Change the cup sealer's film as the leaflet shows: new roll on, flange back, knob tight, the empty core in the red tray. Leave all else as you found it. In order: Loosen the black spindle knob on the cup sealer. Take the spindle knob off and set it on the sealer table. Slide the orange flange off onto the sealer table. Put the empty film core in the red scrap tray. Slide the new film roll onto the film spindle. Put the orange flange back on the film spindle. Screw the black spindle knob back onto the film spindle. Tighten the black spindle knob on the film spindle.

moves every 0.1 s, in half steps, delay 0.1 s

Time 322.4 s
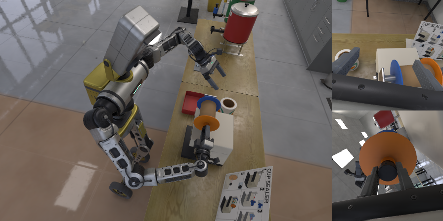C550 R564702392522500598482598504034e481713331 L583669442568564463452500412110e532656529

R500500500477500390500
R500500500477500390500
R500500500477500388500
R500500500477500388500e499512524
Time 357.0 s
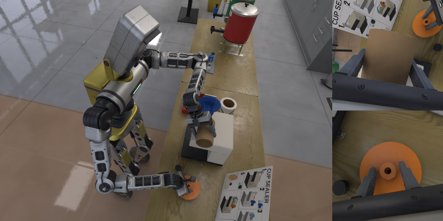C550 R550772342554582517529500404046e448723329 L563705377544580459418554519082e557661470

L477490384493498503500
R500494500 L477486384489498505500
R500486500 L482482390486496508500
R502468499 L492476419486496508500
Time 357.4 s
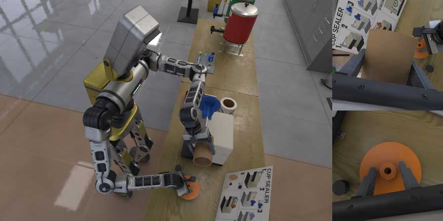C550 R550772342554582517529500404046e448723329 L557703353542579456416553515082e552662447

R502448499502498499500 L507470465490498507500
R503426501503498497500 L524464520493500505500
R503408501507498495500 L540458568497500503500
R506396500508496494500 L549456596502502504500
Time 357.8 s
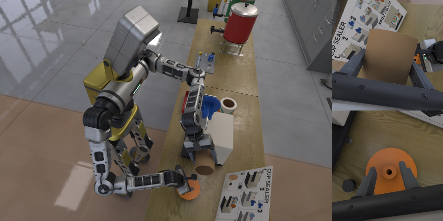C550 R550761342555581518530501405046e448721326 L558697344539578451413549510082e549661442

R509392501509494492500 L552456608503502503500
R509390501512496493500 L553458610505502502500
R508390503515498494500e521482483 L552456613505502502500
R508390508521502498500e530484489 L552456613504502505500
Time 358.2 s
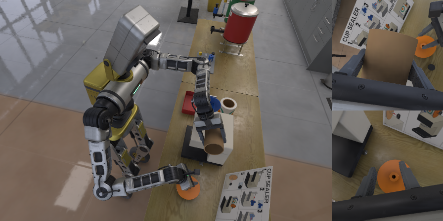C550 R551738342559577525533506406046e450716320 L569688366537580452413548511082e556658463

R508392514529510503500 L554456612504502505500
R510392519538520512500 L553456610503502503500
R509394527545528520500 L553456610505502502500
R510394528550532527500 L551458611505502502500
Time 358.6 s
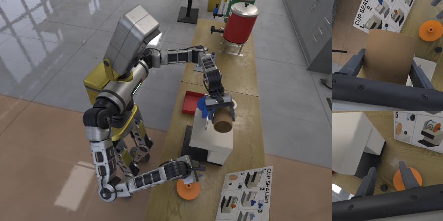C550 R553715345560571536525526407046e458712318 L581679389534582453412545514082e556655483

R509394531552534530500 L553456610503502503500
R510396533552528530500e573472515 L553456610503502503500
R509404537552518526500e567476519 L553456610503502503500
R508414540554506520500e556482524 L550458609503502503500
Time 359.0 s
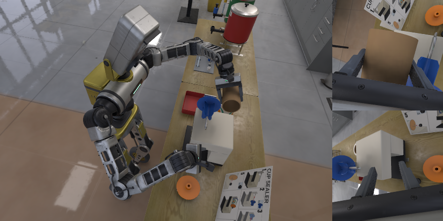C550 R555692351556567549496561421046e473706319 L592669413532583455411543517082e552653499

R506422541556492513500e545490529 L550460607503502503500
R505428543557480506500 L539476603503502503500
R505434543558474499500 L523504595503502503500
R505436543558472497500 L503538584
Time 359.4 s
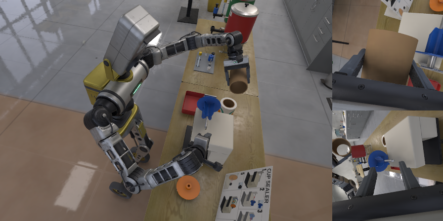C550 R557675360547547575491587451046e484704325 L602662435529585456411540519082e548652508

R503438544556470498500 L483570572503500501500
R505446542548472499500 L469592565503498503500
R505458537537478500500 L461602562503498503500
R504472531523486499500 L458606561
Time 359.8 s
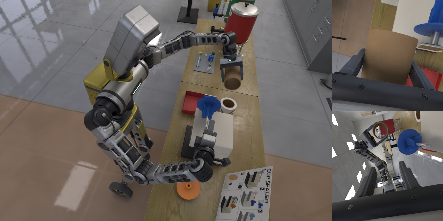C550 R558662369529512595499599488046e491704334 L600675452528586458410539520082e539658521

R503486523513494499500 L458606559503500501500
R501494513e507506517 L458606559503500503500
Re505504511 L458606559
R500500500500500500500 L458606561502500504500
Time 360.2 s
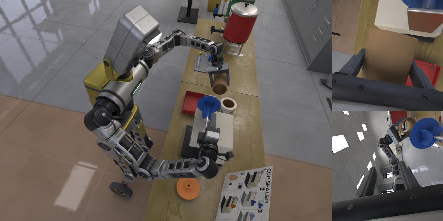C550 R559658374522500597500600500046e494705339 L592698465528587460410538520082e525663535

L458606561
L458608561502500504500
L458606561503500503500
L460606558
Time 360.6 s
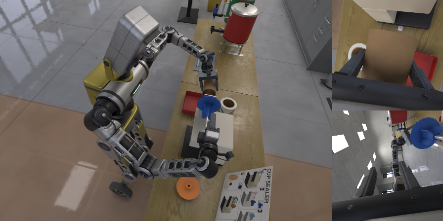C550 R558658374522500597500600500046e495705339 L583721478526588461409536521082e512662542

L462604555
L469596546503498501500
L479584533
L486564519
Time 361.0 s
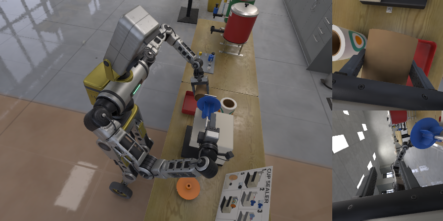C550 R558658374522500597500600500046e495705339 L576743489525589462409535521082e508660544

L495542509
L498520501
L500508500
hold
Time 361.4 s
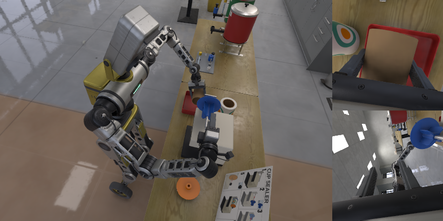C550 R559658374522500597500600500046e495705339 L574753492525589463408534521082e510662543

hold
hold
L500512500
L500530500
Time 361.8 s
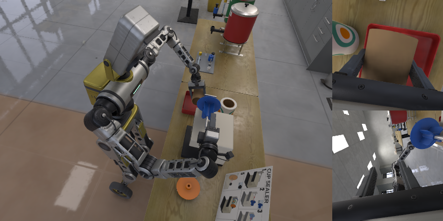C550 R559658374522500597500600500046e495705339 L574754492525589463408534521082e510662543

L500556500
L500572500
L498572501
L500556500e528526484
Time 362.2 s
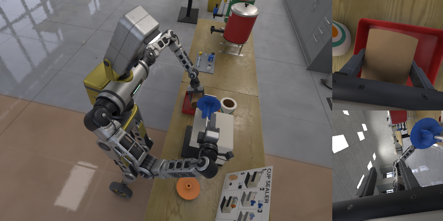C550 R559658374522500597500600500046e495705339 L574766492525589463408534521082e514667541

L500536500e521516487
L502518499
L499510503
hold
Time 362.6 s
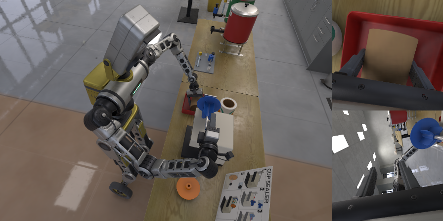C550 R559658374522500597500600500046e495705339 L574773492525589463408534521082e518671538

L500498500
L500498500
L500498500500500500522
hold
